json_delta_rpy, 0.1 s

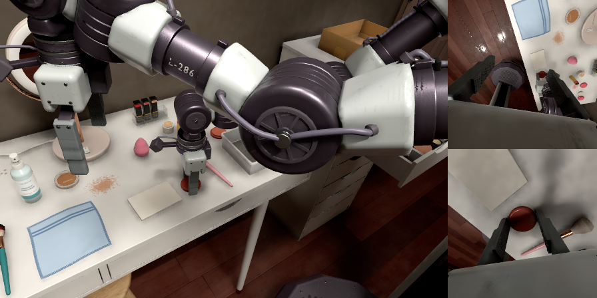R 567 -99 755, 0 0 -100, 46 -89 0, 52. L 678 103 1036, 0 0 -100, 24 -97 0, 104. Camera 434 435 1359, 8 -75 -65, -98 -18 9

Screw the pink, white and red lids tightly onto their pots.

{"right": {"position": {"x": 1.4, "y": -3.9, "z": 3.9}, "rotation": {"roll": 0.0, "pitch": 0.1, "yaw": 1.3}, "grip": 0.38}}
